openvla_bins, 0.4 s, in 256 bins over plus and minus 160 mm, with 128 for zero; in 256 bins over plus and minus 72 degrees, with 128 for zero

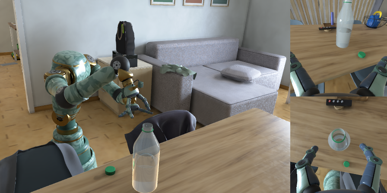R -17 52 859, 40 92 -4, -66 26 -71, 73, tips 0 -42 96, 0 42 97. L -36 88 1117, 28 51 -81, -96 7 -29, 83, tips 0 73 79, 0 -73 80. Camera 656, 4 -93 -37

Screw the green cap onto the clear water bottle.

142 157 126 128 128 128 119 128 135 128 128 115 128 128 128 128 128 128 128 255 128 128 128 128 128 128
